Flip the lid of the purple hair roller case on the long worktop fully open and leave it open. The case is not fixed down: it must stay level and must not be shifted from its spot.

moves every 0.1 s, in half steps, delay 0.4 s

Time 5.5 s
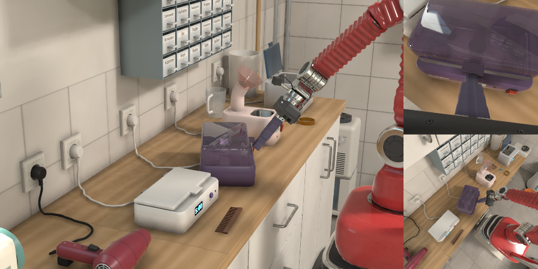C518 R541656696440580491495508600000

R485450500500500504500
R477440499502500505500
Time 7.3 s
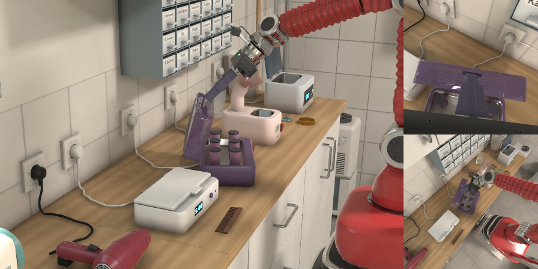C518 R501617697432573495497504600000

R476500501501500503500
R482500501
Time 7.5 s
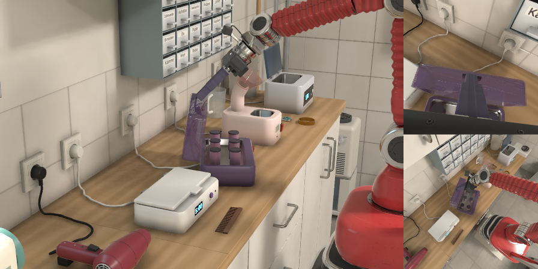C518 R495616697431572495497504600000

R491500501
hold
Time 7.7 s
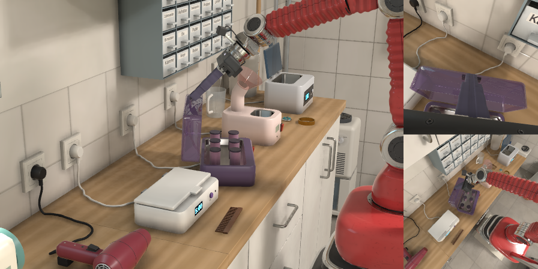C518 R491617697431572495497504600000

hold
hold
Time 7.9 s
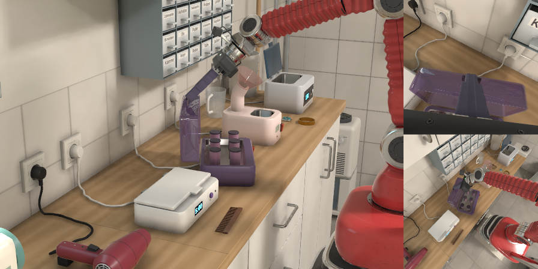C518 R488617697430572496497504600000

hold
hold
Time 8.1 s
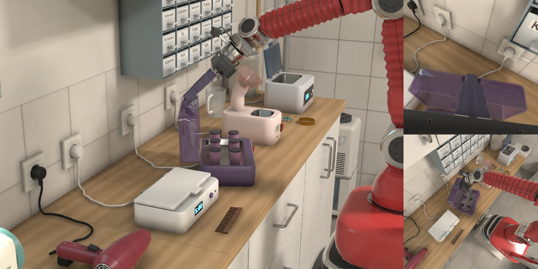C518 R487617698430571496497503600000

hold
R503496499
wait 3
R513488499500500500540
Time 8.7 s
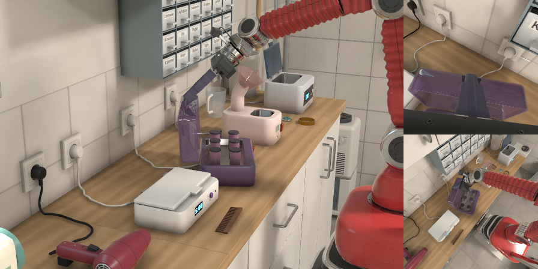C518 R487617698430571496497503600000

R530478500500500500540
R555468499500500500540
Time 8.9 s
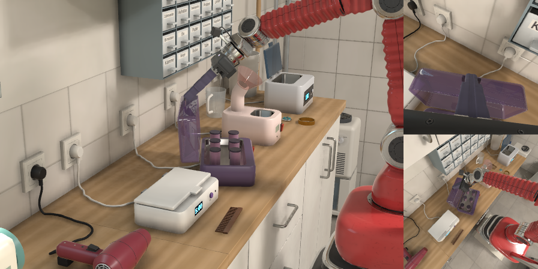C518 R487617697430571496497503600000

R572464498500500500540
R586466498500500500540
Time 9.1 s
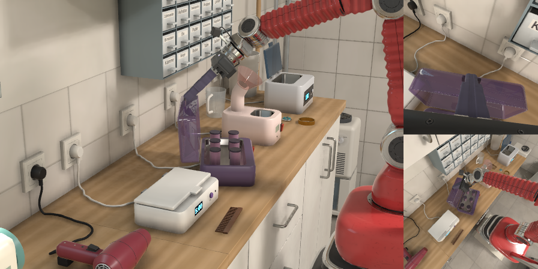C518 R487617697430571496497503600000

R590474499500500500540
R590482497499500497540
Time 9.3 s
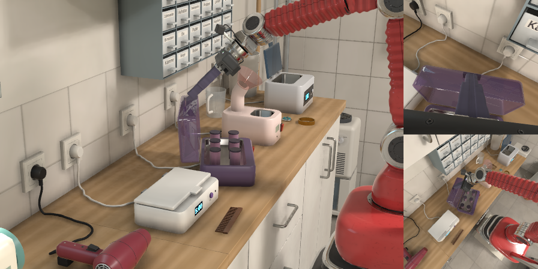C518 R491614697430571496497503600000

R586488498499500497540
R566492498501500498540
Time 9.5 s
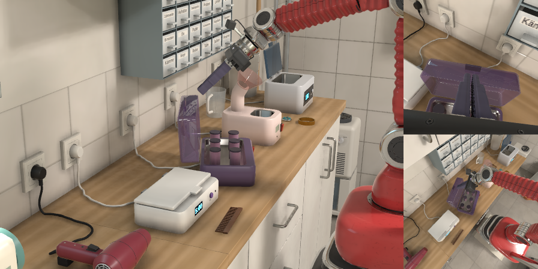C518 R500611697430571496497503600008

R546496500500500500540
R522498499501500498540
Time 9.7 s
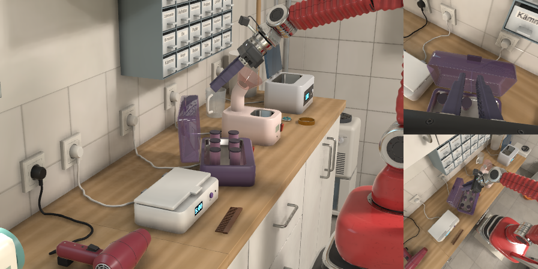C518 R509608697429571496497503600026

R508498501501500498540
R500498500500500500540
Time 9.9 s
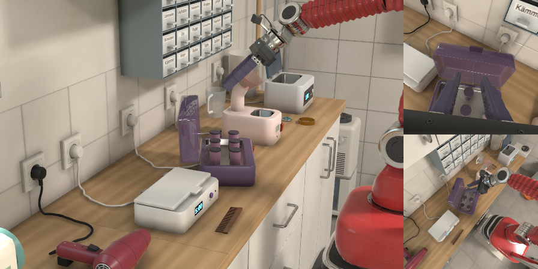C518 R518607697430571496498504600044

R500498500498500499540
R500498500500500500540
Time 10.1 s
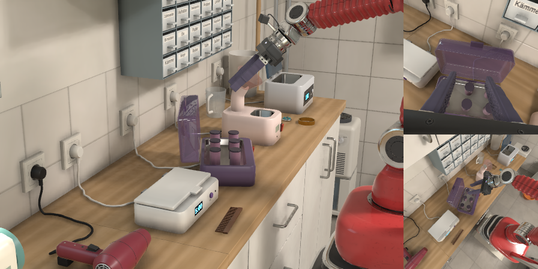C518 R522607697429571496498504600062

R500498500500500500534
hold
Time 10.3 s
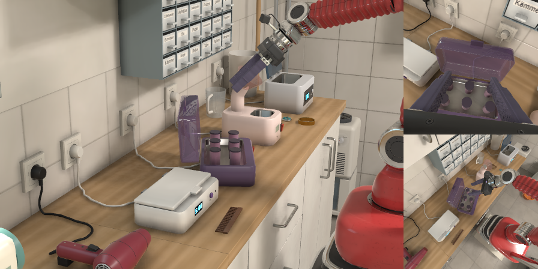C518 R522607697430571496498503600080

hold
hold
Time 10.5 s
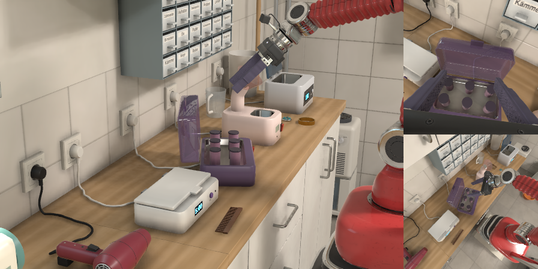C518 R522607697430571495498504600098

hold
hold
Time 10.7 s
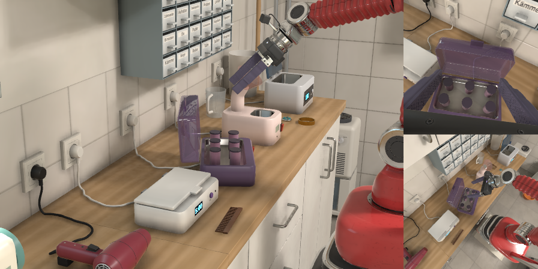C518 R522607697430571496498504600116

hold
hold
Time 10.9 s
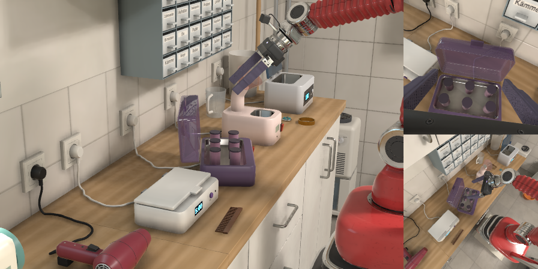C518 R522607697430571496498504600128

hold
hold
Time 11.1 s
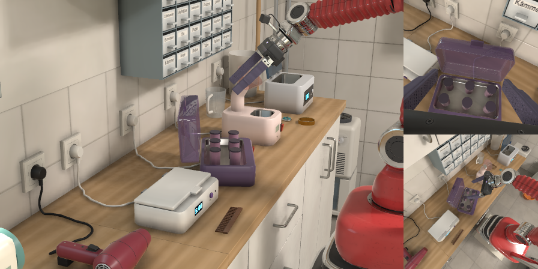C518 R522607697430571496498504600128

hold
hold
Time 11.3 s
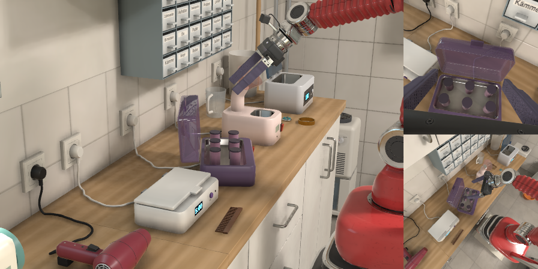C518 R522607697430571496498504600128

hold
hold
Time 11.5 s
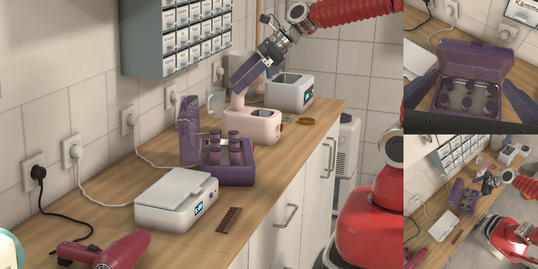C518 R522607697430571496498504600128

done
